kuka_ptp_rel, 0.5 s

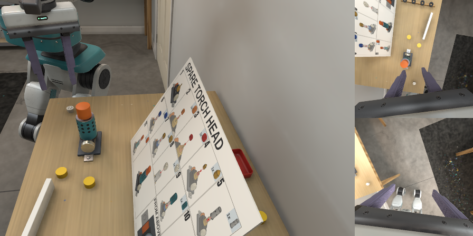R joints 123 14 -95 79 -58 98 -113, 439 -30 279, 0 0 -100, 0 -100 0, 128. L joints -31 126 32 88 121 -87 63, 455 416 208, 0 0 -100, 72 -69 0, 54. Torso joints 312. Base. Camera 880 829 547, -75 -21 -63, -32 95 6

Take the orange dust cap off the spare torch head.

L: PTP_REL {A1 1.53, A2 -0.48, A3 -4.06, A4 0.90, A5 0.22, A6 2.34, A7 18.42}
